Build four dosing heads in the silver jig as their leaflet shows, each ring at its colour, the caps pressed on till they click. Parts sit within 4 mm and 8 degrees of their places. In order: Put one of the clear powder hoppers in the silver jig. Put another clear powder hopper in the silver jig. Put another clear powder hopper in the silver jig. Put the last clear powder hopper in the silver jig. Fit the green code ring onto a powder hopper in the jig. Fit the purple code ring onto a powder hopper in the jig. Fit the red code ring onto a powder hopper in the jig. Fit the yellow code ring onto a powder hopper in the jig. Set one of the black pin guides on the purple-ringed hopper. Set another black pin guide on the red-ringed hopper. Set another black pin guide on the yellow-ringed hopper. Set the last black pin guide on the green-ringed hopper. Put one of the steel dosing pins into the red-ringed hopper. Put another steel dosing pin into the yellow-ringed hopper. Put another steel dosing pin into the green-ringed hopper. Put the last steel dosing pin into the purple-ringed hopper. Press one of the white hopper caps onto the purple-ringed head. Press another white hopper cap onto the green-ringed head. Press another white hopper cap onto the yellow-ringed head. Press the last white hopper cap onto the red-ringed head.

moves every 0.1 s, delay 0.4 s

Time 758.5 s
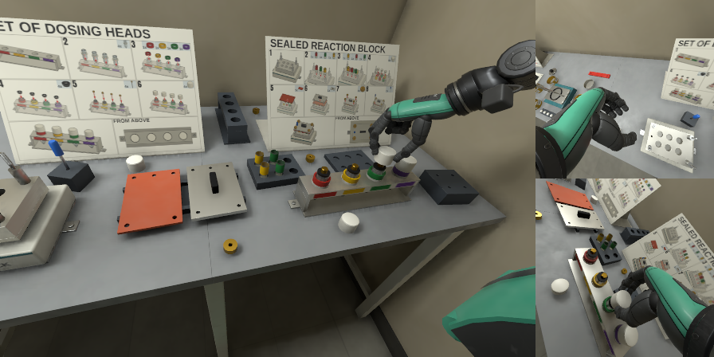C542 R568565349500600500420500560027t515526624i524568625m505568625r490543557l478542552e620517259 L356513300535593512581477446044t515483624i521424625m504424625r488424622l472422610e384510215 E474530

R500503500
R500503500
R500503500t507542481m497477489r499501500
R500504500
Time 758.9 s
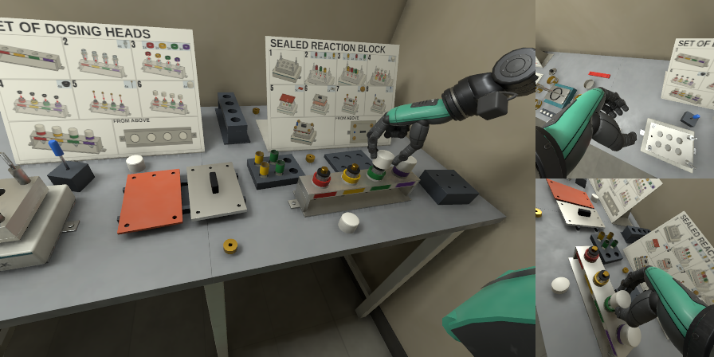C542 R568567349500600500420500560027t514526624i526567625m508569626r490542556l478542551e620517259 L356513300535593512581477446044t515483624i521424625m504424625r488424622l472422610e384510215 E474530

R500505500
R500506500
R500506500m502479491
R500508500
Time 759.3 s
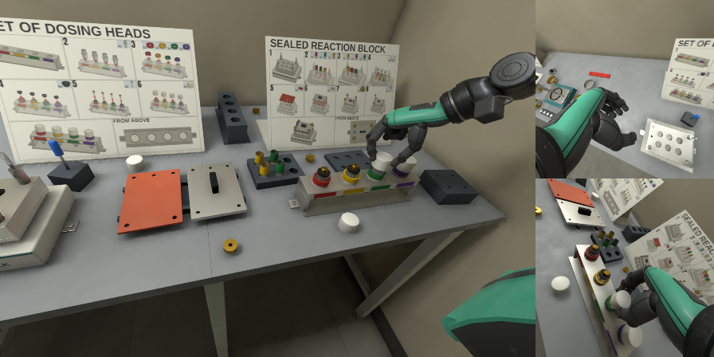C542 R568569349500600500420500560027t514526624i525567625m505568625r490543556l478542551e620517259 L356513300535593512581477446044t515483624i521424625m504424625r488424622l472422610e384510215 E474530

R500507500
R500506499
R500508499500500500500
R500510500
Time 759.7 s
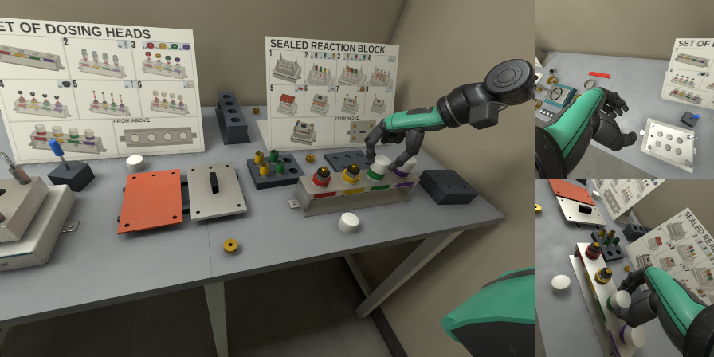C542 R568571349500600500420500560027t516525624i525567625m506568625r490543556l478542551e620517260 L356513300535593512581477446044t515483624i521424625m504424625r488424622l472422610e384510216 E474530

R500513500
R500515500
R500515500
R500501501499500500500
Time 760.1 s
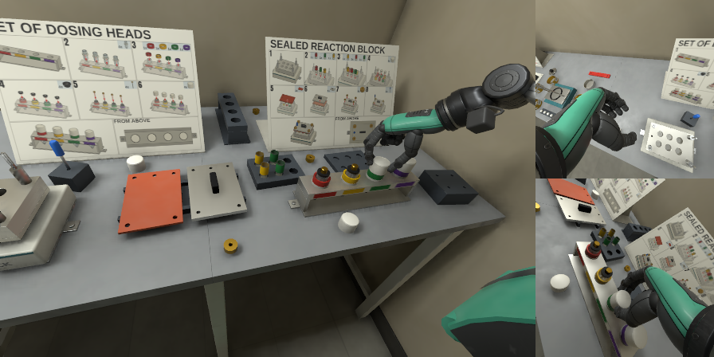C542 R568572349500600501420499560027t516525624i526567625m507568625r490543556l478542551e620517260 L356513300535593512581477446044t515483624i521424625m504424625r488424622l472422610e384510216 E474530

hold
hold
R500502500
hold
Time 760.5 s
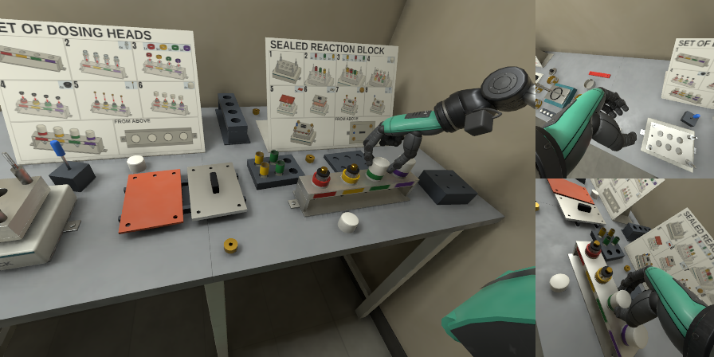C542 R568572350500600501420499561027t516525624i526567625m507568625r490543556l478542551e620517260 L356513300535593512581477446044t515483624i521424625m504424625r488424622l472422610e384510216 E474530

hold
R500500501
hold
hold
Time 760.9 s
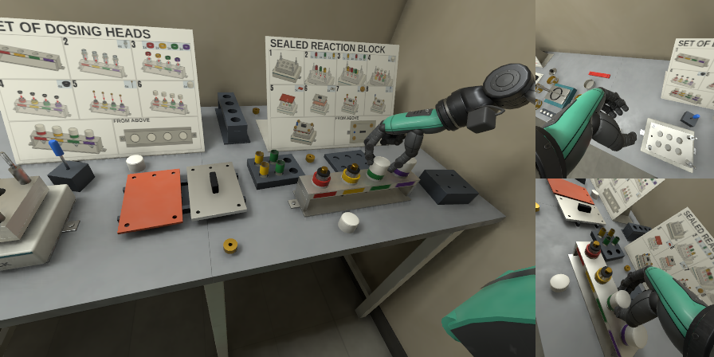C542 R568572349500600501420499561027t516525624i526567625m508568625r490543556l478542551e620517260 L356513300534593512581477446044t515483624i521424625m504424625r488424622l472422610e384510216 E474530

hold
R500501500t502527491i497488497m498487495
R500502500t500505499i499498499m500497499
R500502499t500499500i500501500m500501500
R500502500t500499500i500501500m501501500
Rt500499500i500502500m501502500
R500502500499499500500t500498500i500502500m501502500
Rt500493500i500508500m500507500r500498502l500499502 L500500500
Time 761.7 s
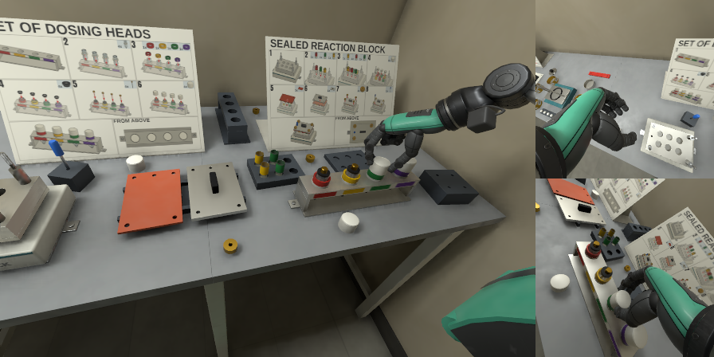C542 R568572349500600501420499561029t516524624i526568625m507568626r490543556l478542551e620517259 L356513300535593512581477446044t515483624i521424625m504424625r488424622l472422610e384510216 E474530

Rt500492500i499509501m499508500r500497504l500499503
Rt500495500i498506500m499505500r500498507l501498506
Rt500499500i498501500m499501500l500499504
Rr500500504l500500502
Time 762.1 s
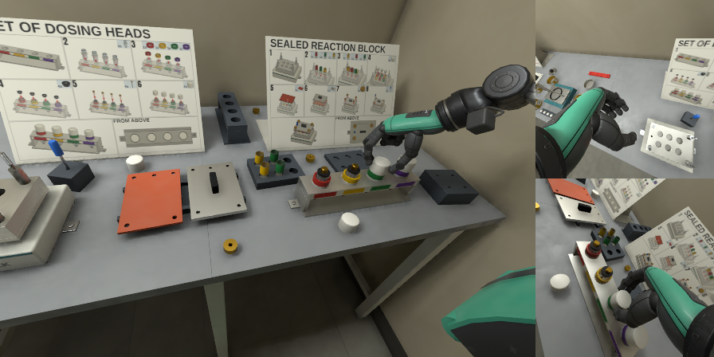C542 R568572349500600500420500560034t516522624i526570625m508571626r490543556l478542551e620517259 L356513300535593512581477446044t515483624i521424625m504424625r488424622l472422610e384510215 E474530

Rt500501500l500500502
Rr500500502
Rr500500502
R500498499l501500501
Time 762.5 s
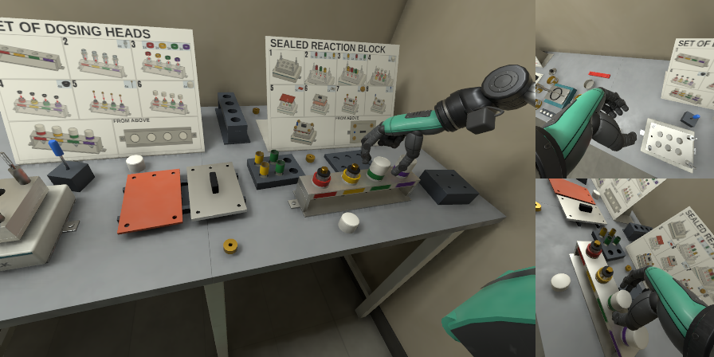C542 R568573349500600500420500560048t515515624i524578625m507578626r490540562l478540556e620517260 L356513300535593512581477446044t515483624i521424625m504424625r488424622l472422610e384510215 E474530

R500494499
R500489500l500500501
R500485500l500499501
R499483499500499500500t499499500i500502500m500502500
R497485496500495500500
